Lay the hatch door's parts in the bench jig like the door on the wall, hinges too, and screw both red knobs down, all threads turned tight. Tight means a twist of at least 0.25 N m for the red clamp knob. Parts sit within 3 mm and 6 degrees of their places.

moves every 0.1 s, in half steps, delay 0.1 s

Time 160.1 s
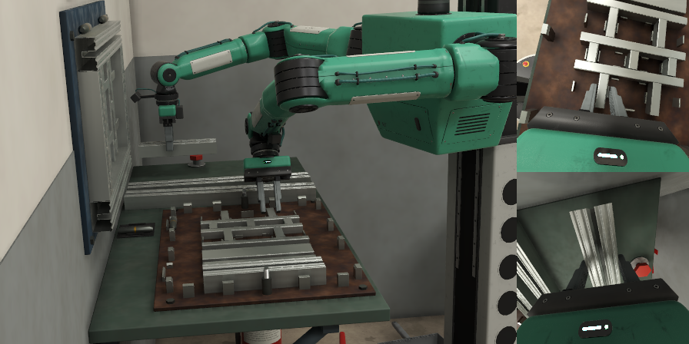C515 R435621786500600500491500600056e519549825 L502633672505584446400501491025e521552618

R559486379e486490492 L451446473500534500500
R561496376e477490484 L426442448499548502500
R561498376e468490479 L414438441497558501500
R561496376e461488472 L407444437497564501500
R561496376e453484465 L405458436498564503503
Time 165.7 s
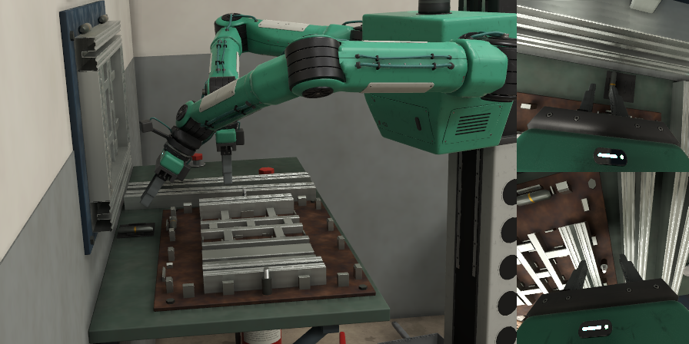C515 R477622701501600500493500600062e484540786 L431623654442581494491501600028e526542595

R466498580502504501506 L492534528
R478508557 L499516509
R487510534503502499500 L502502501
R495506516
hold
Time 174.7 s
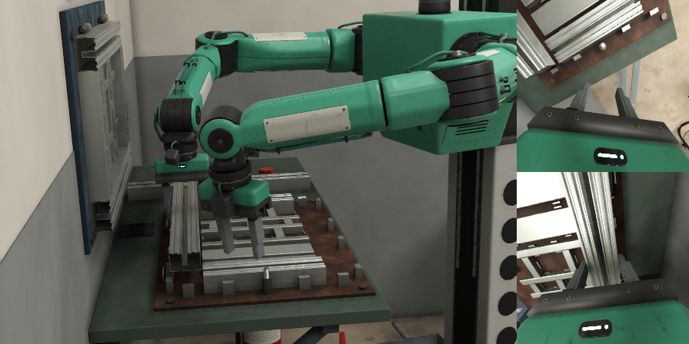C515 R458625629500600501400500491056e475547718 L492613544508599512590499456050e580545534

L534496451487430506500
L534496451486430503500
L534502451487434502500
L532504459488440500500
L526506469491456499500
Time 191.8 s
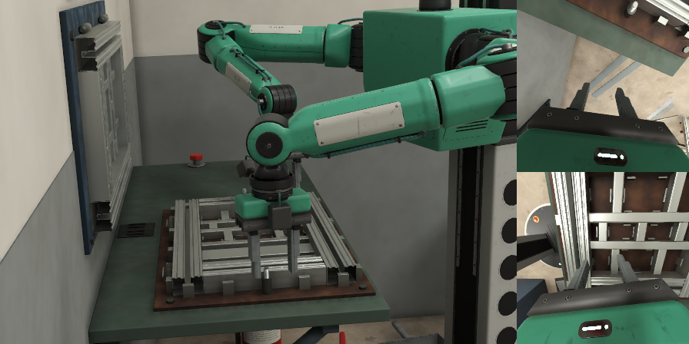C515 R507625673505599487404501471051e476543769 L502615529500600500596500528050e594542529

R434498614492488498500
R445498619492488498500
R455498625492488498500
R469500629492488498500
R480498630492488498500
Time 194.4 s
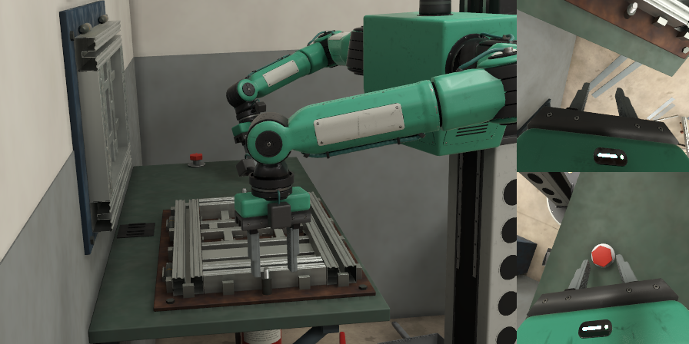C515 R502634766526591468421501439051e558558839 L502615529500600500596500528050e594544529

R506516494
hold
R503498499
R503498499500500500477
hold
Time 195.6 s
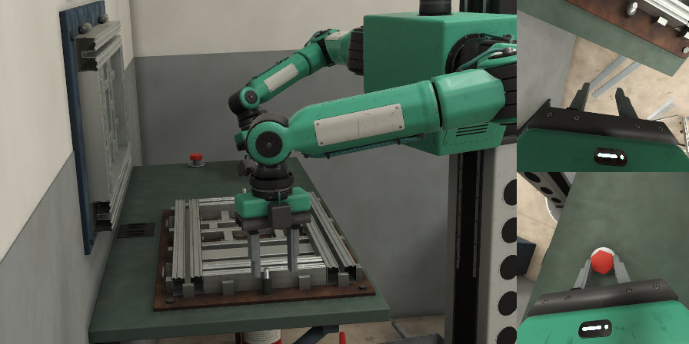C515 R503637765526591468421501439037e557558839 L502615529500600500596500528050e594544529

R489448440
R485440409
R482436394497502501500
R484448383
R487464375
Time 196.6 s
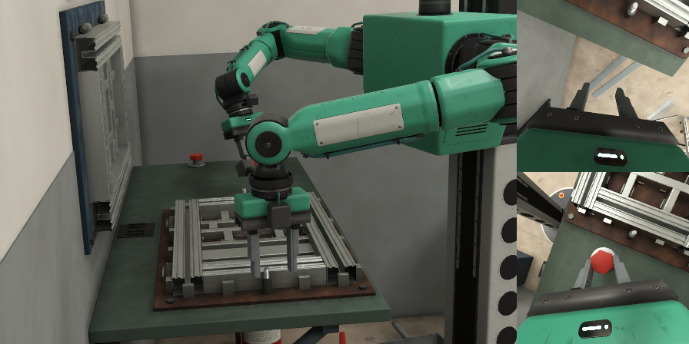C515 R497620716526591468420501440037e511548819 L502615529500600500596500528050e594544529

R523498369
R518498369
R510500368e415488367
R502498368e427488365
R500498369499502502500e440492363
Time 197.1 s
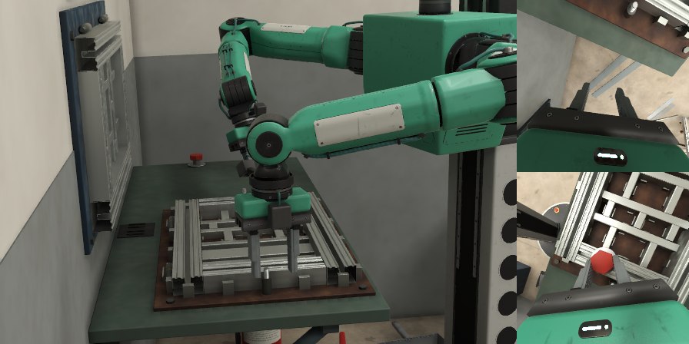C515 R501620682526591468420502440037e485543788 L502615529500600500596500528050e594544529

R500498369e452496363
R498498368e463502361
R496498367e473504362
R495498369497502501500e483506369
R495500369e492512369
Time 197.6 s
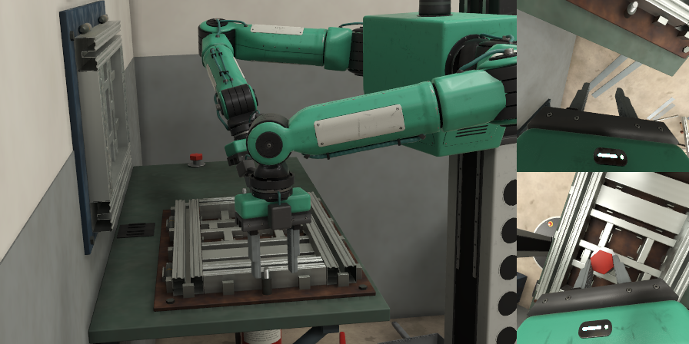C515 R501620648525592469420502440037e473542752 L502615529500600500596500528050e595544529

R497498370e500520372
R496498371499502502500e509518372
R494498370e517520375
R495498369e525526377
R494498370e534524378
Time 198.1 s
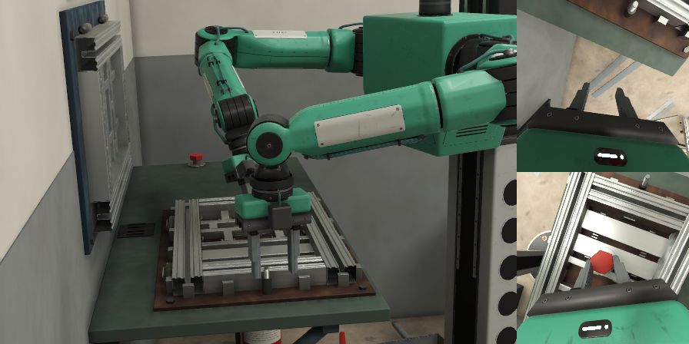C515 R501621613525592468419501441037e474545719 L502615529500600500596500528050e595544529

R495498369497502501500e543528379
R493498372e552530379
R494498382499502502500
R495500396
R494506424
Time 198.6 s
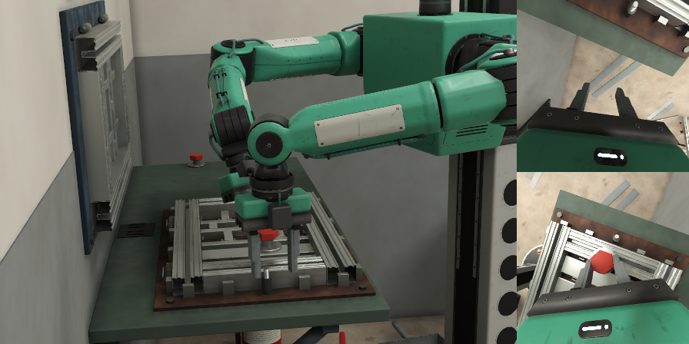C515 R500621579524592468419501442037e486551689 L502615529500600500596500528050e595544529

R496512453
R494508480
hold
hold
hold
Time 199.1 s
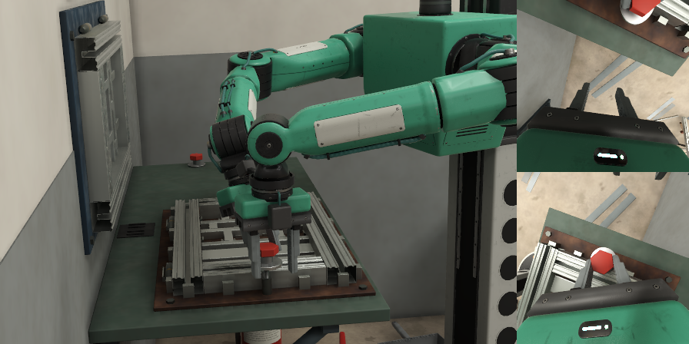C515 R500623567524592468419501442037e495556677 L502615529500600500596500528050e595544529

hold
hold
R500496504
R499496506
hold
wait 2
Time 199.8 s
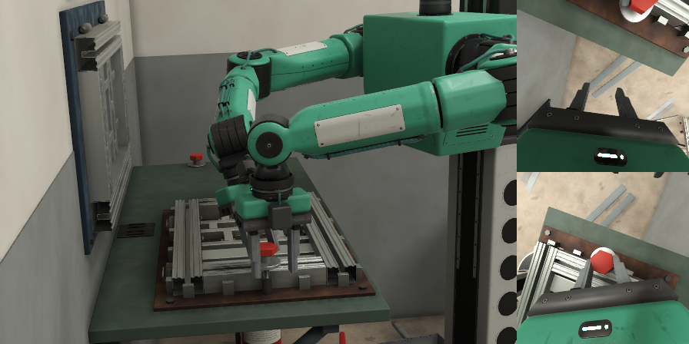C515 R499623568523592468418500442037e494556677 L502615529500600500596500528050e595544529

R502500504
R502504504498502499500
R502506504
R501508503
R502508501
R503510502
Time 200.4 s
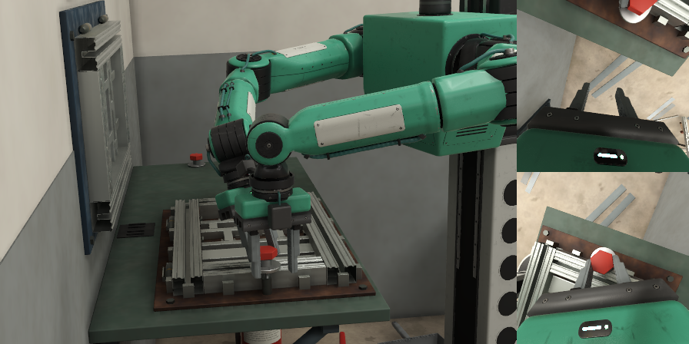C515 R499625567524591467418501443037e494557678 L502615529500600500596500528050e595544529

R502510504
R500508504e505506496
Re505502491
hold
hold
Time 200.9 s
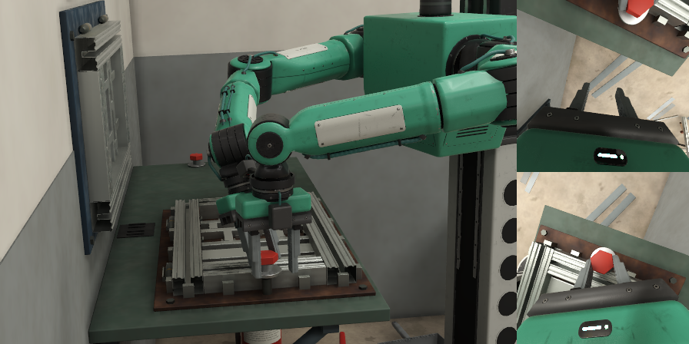C515 R500627567524591467418501443037e495558677 L503615529500600500596500528050e595544529

hold
R501498503
hold
hold
hold
R501496503
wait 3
R501498503500500500513
hold
hold
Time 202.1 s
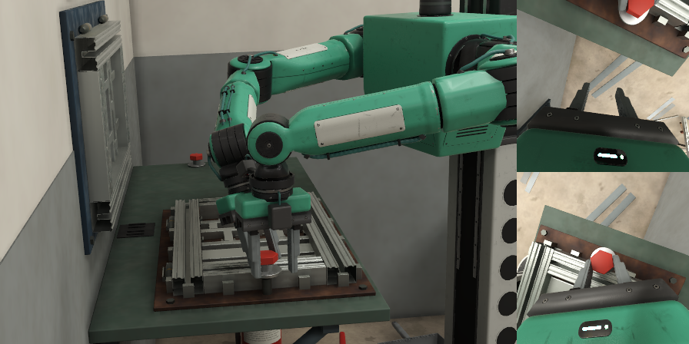C515 R500627567524591467418501443049e495558677 L502615529500600500596500528050e595544529

hold
R501494505
R496470514499500502500
R486446527
R481446554501498503500
R483466583503496502500e454468568
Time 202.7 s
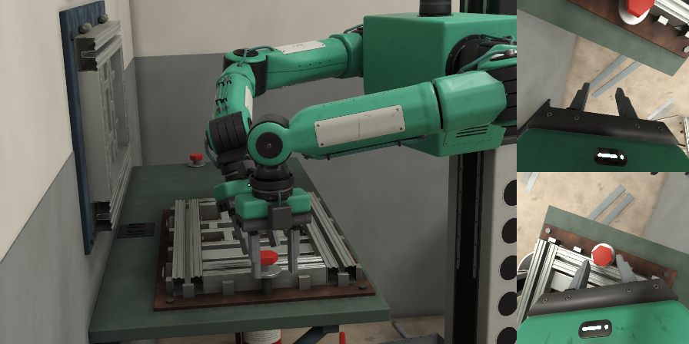C515 R497619573523592467418500442050e490553683 L502615529500600501596500528050e595544529

R482482608503494502500e448470590
R479494628503492502500e447472603
R476500637505492503500
R476498637504492505500
R477500638506492506500e469486614
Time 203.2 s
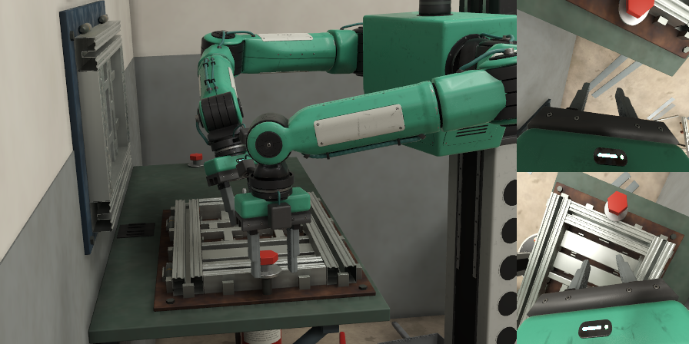C515 R492617600522593471421499438050e479546705 L502615529500600500596500528050e595544529

R477500638507492504500e477482612
R477498638507492504500e484486612
R476500640505492503500e491486616
R477500638505490503500
R476500637507492504500
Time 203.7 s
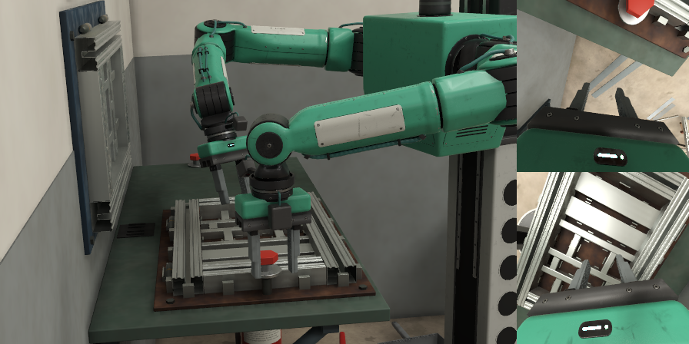C515 R485617635519595476426498433050e473541736 L502615529500600501596500528050e595544529

R476502640507492504500e512496612
R476500640507492504500e520494615
R476500637504492505500e528496617
R476500637504492505500e535502617
R476500637507492504500e541502611
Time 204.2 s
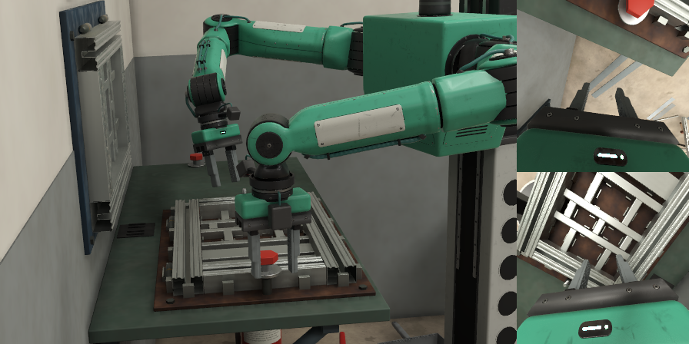C515 R478617674516597481431498427050e479539774 L502615529500600500596500528050e595544529

R477500638507492504500e548502606
R476500637507492504500
R476498637506492506500
R476500637506492506500
R476500637504492505500e570516589
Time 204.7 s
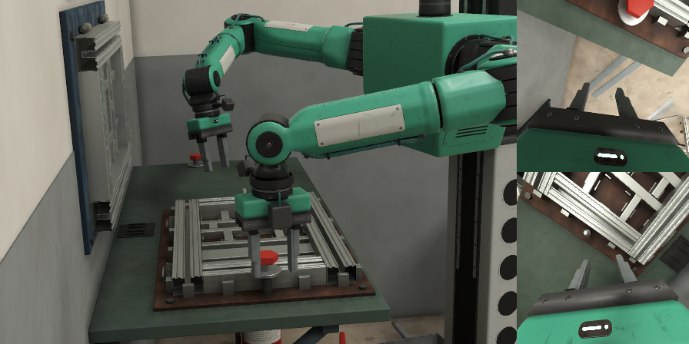C515 R471617709513598487437498423050e494542802 L502615529500600500596500528050e595545529

R475500634505492503500e571514580
R475498634507492504500e572514571
R477500635506492506500e575522566
R477498635506492506500e574524559
R477498635506492506500e571522550
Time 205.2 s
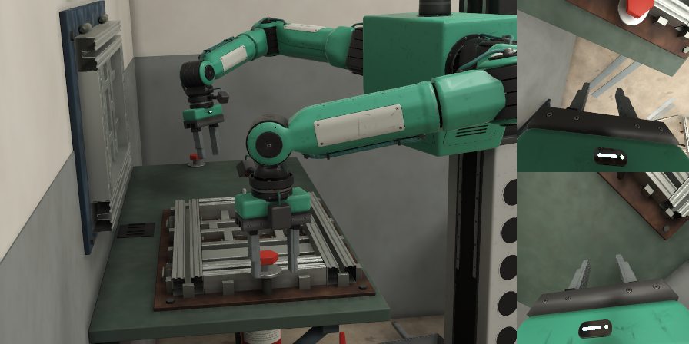C515 R464617743510599491442498418050e514547822 L502615529500600500596500528050e594544529

R476498633506492506500
R475500634506492506500
R475500634507492504500
R476498633507494504500
R476498633506494506500
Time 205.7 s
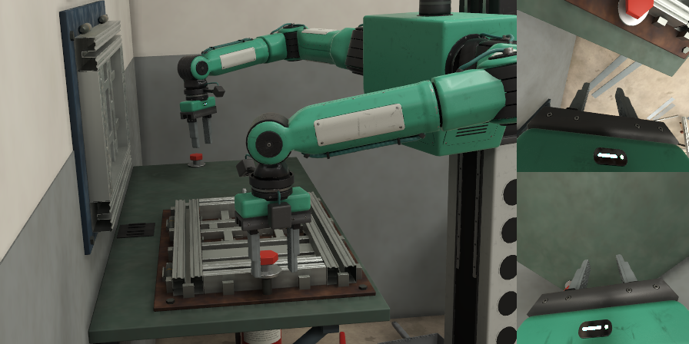C515 R457617778506600496448500414050e531553831 L502615529500600500596500528050e594544529

R476506633504492505500
R476514633504492505500e530514509
R478526618506494506500e519514504
R480536603504494505500
R485534575504496505500
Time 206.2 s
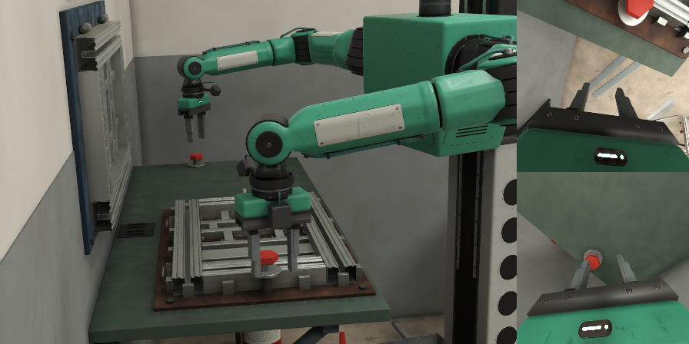C515 R451623810502600499454500411050e539556834 L502615530500600500596500528050e594544529

R491528550502498504500
R497514524
R500502507
hold
hold
hold
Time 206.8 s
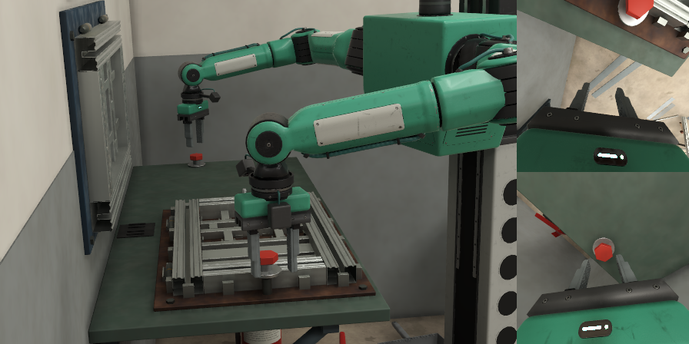C515 R449627817500600500455500411050e539556835 L502615530500600500596500528050e594544529

hold
R502498497
R503496495
R503496495
hold
R503498499
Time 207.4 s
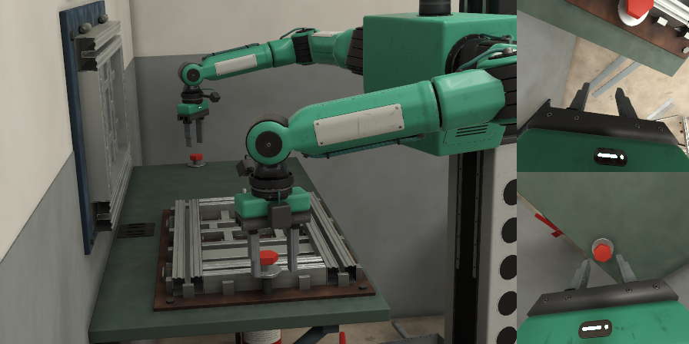C515 R449627816500600500455500411050e539556835 L502615530500600500596500528050e594544529

hold
R503502499 L501496505500498500500
R503518499500498500500 L501490529500494500500
R503536499 L498486557500486500500
R502544501 L494488592500478500500
R502544501 L493494617500472500500
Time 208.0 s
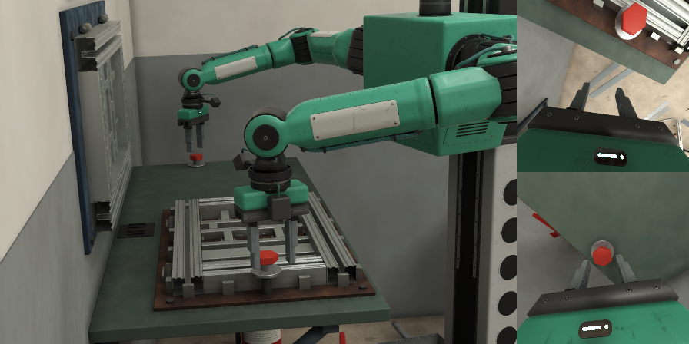C515 R449632816501600500455500410050e538555834 L502613537500600500594500535050e594544529

R503538499 L493498624500470500500
R503530499 L493502612500472500500e455490517
R503514499 L496508584500478500500
R503502499499500502477 L500512554500486500500
L503510525
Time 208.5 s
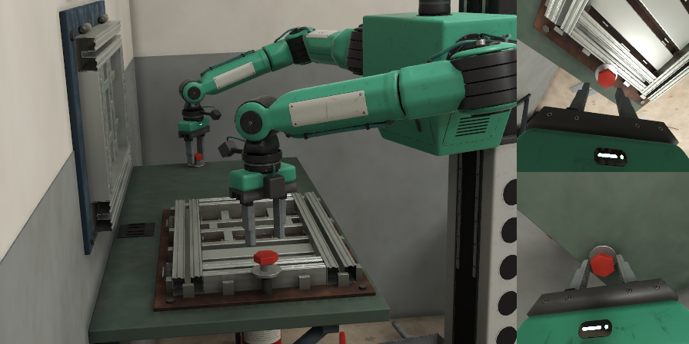C515 R449640816501600500455500410048e536555833 L499614565500600499583500555050e585542532

L503502507503498499500
hold
hold
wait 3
L502500497
R503494499 L503500495
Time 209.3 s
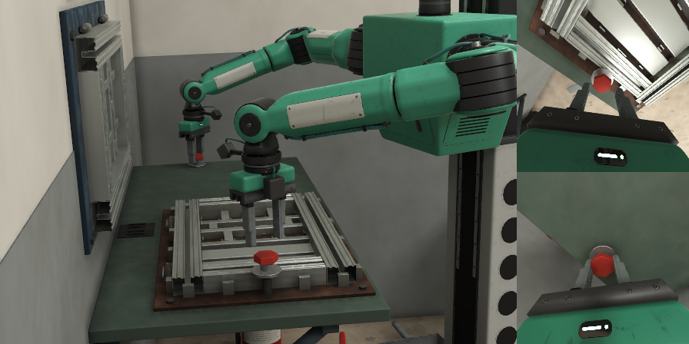C515 R450640816500600500455500410037e536555833 L499615567501600500582499557050e584542533

hold
hold
hold
R503476499 L503514499
R503456495500498500500 L503528499499500502500
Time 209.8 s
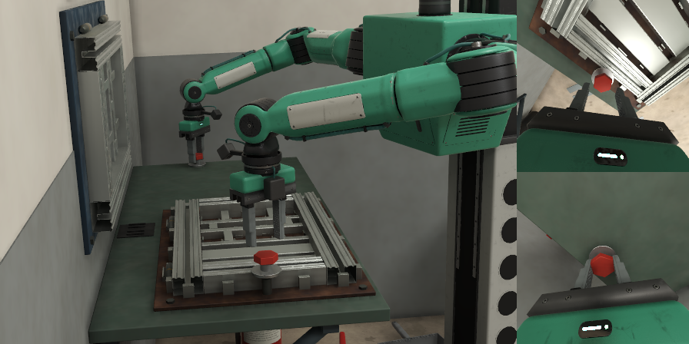C515 R450640816500600500455500410037e536555834 L499615566501600500582499557050e584542532

R512444465500486500500 L504538498
R522442432500470500500 L504540498
R533440403502458501500e509510501 L501538498
R538442387500450500500 L501530498
R540454375500446500500 L503516499
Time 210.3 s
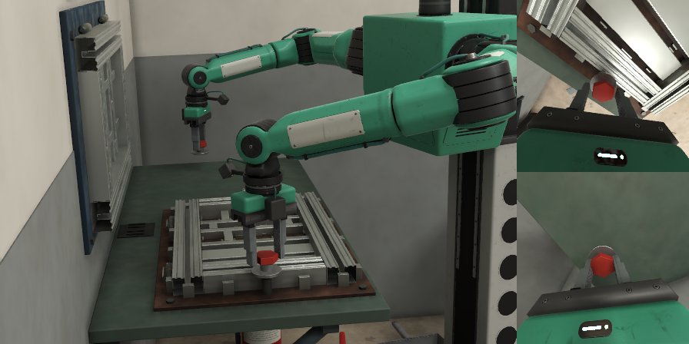C515 R455624798499600500482500402037e540556835 L499626566500600499582500557050e582547533

R543472370499442497500 L503504499500500500478
R545488364499440497500
R545496364498440499500
R545498364500440500500
R545498364500440500500
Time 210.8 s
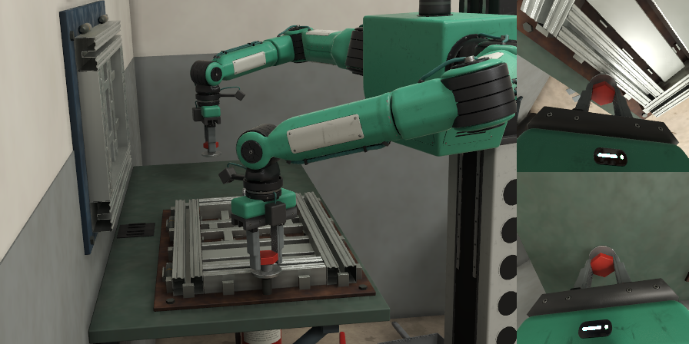C515 R466621768500600500529500404037e533554832 L499627566500600499582500557037e582547533

R545498364498440499500e416476454
R545498364498440499500e409470445
R543498363498440499500e400466433
R544498365498442499500e396468416
R544498365498442499500e396470402
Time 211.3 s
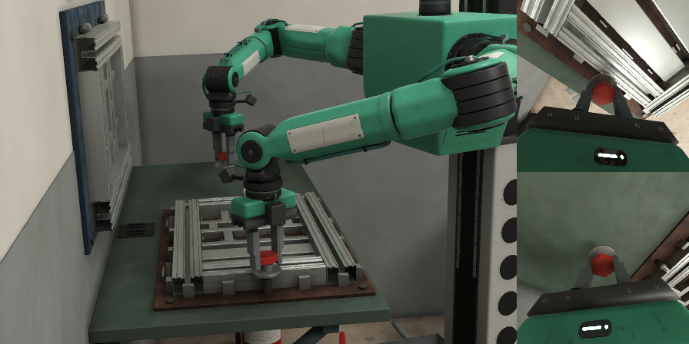C515 R477621733500600500574500432037e512547820 L499627566500600499582500557037e582547533

R544498365500442500500e398474394
R541500373500444500500e407478388
R539500386498450499500e422484392
R528506414498462499500e444492415
R520512444498476499500e464500439
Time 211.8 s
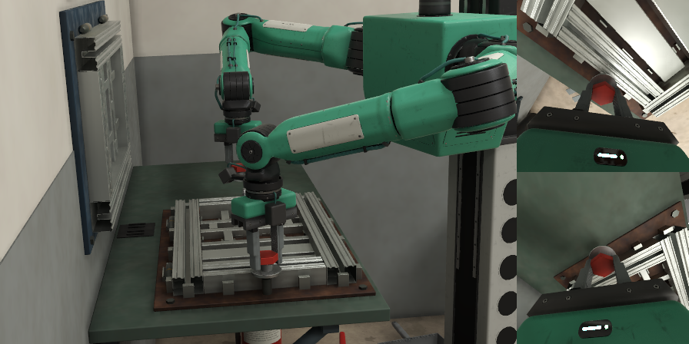C515 R487621702501600501597500474037e488541794 L499627566500600499582500557037e582547533

R509510473498488499500
hold
hold
hold
hold
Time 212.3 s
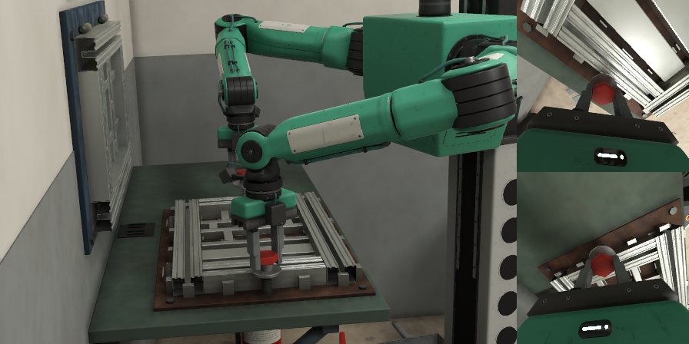C515 R489623697501600500598499482037e484541786 L499627566500600499582500557037e582547533

hold
R502500501
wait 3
R502500501
R502504501499500502500
R502508501
R502510501
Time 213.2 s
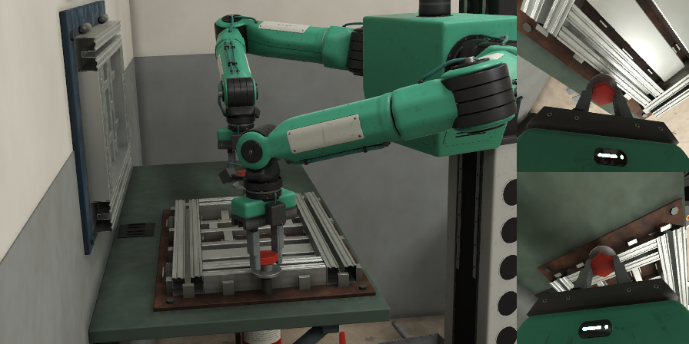C515 R489624697501600500598499482037e484541786 L499627566500600499582500557037e582547533

R502510501
R503510499
R501510498
R500510500
hold
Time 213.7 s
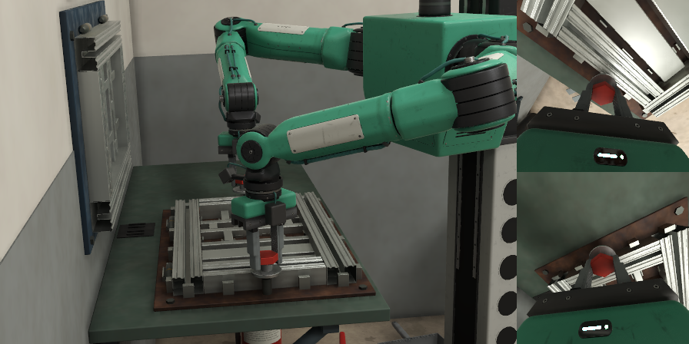C515 R489627697501600500598499482037e483543786 L499627566500600499582500557037e582547533

R500500500
hold
hold
R502500501499546502505 L500498500499542502505e493496503
R502498501500592500500 L500498500499586502500
R502498501500614500500 L500498500500610500500
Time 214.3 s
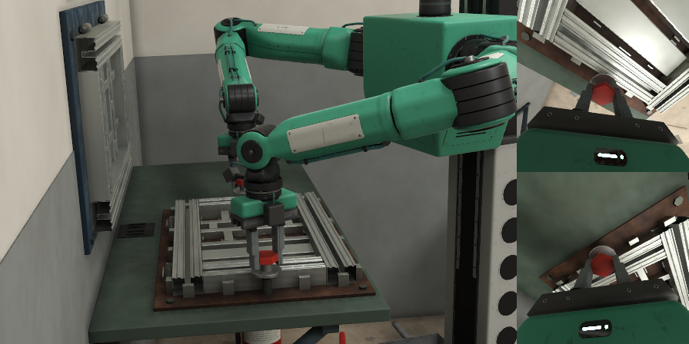C515 R489628697501600500592499462037e483543786 L499627566500600499592500540037e582547533

R502498501500614500500e499504502 L500498500500612500500
R502498501500614500500 L502498501500610500500
R502498501500614500500 L502498501500610500500
R503498499500616500500e498504499 L502498501500610500500
R503498499500616500500 L502498501500612500500e500500500
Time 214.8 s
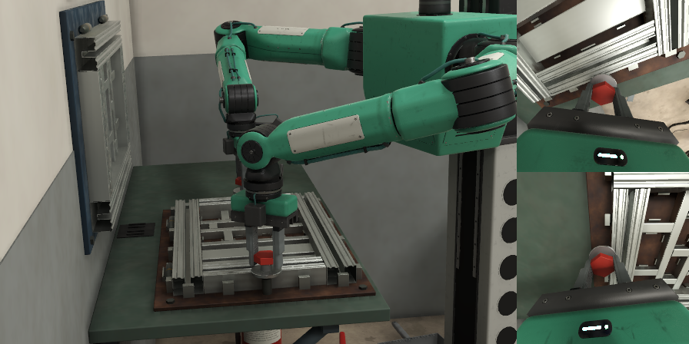C515 R489628698500600500505500400037e484545786 L499627566500600499578500438037e583548533

R503498499500614500500 L502498501500610500500
R503498499500614500500 L502498501500610500500
R503498499500614500500 L502498501500610500500e493500503
R503498499499614502500e499506495 L503498499500612500500
R503498499499616502500 L503498499500612500500
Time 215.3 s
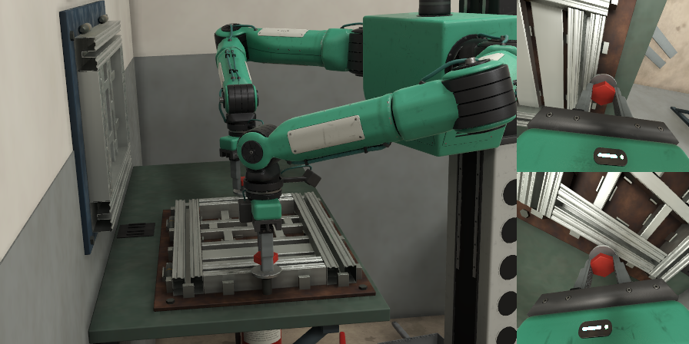C515 R489628698500600500424500435037e484547787 L499627566500600500501500400037e583548533

R502498497499616502500 L503498499500610500500
R502498497499614502500e498508496 L503498499499610502500
R501498498497614501500 L503498499499610502500
R501498498497614501500 L501498498499610502500
R501498498499614502500e498508499 L501498498499610502500e496498502
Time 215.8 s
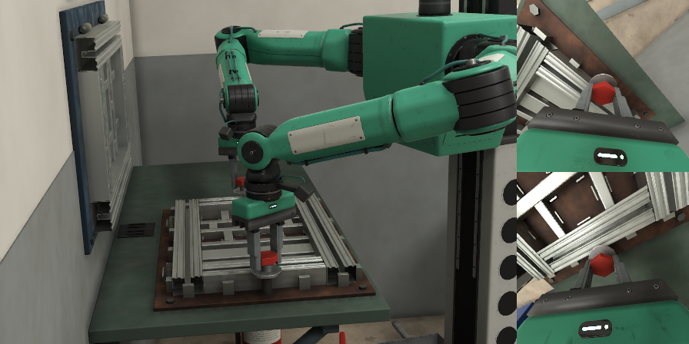C515 R489628698501600500409500542037e484550788 L499627566500600500412500453037e583549532

R501498498499614502500 L501498498499610502500
R499498497499616502500e499506502 L501498498499610502500
R499498497499616502500 L501498498499610502500
R498498499499614502500e498506499 L501498498499610502500
R498498499499614502500 L501498498499610502500
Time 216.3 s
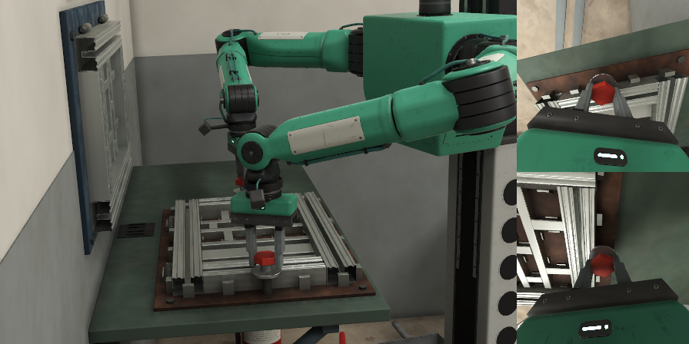C515 R489628698501600500479500598037e484551788 L499627566500600501408500539037e583548533

R500498500499614502500 L501498498499610502500
R500498500499616502500e500506500 L501498498499610502500e500500500
R500498500499616502500 L501498498499610502500
R500498500499614502500 L501498498499610502500
R500498500499608502500e501508503 L501498498499604502500
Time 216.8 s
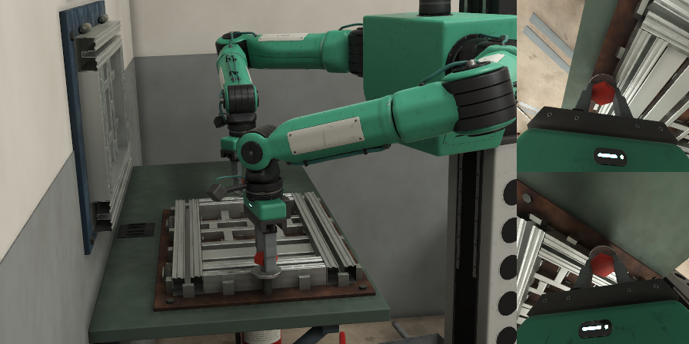C515 R489628697501600500573499569037e484553788 L499627566501600500482500598037e583549532

R499498502499570502500 L500498500499566502500
R501500503499528502514 L500498500499526502514
hold
R502500501
hold
